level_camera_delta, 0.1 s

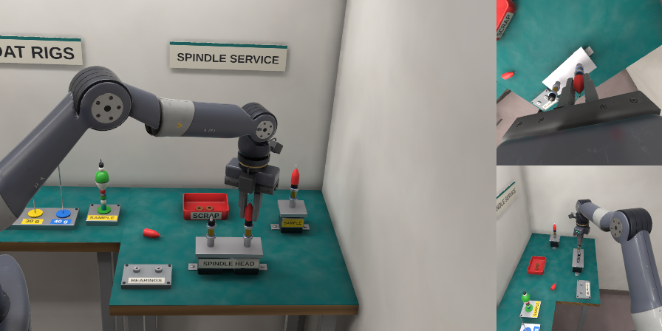R 46 767 1194, -1 100 -1, 94 1 -33, 19. Base. Camera 921, 3 48 88, 100 -6 0

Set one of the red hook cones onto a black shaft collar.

R500501500499551500481 B500500500
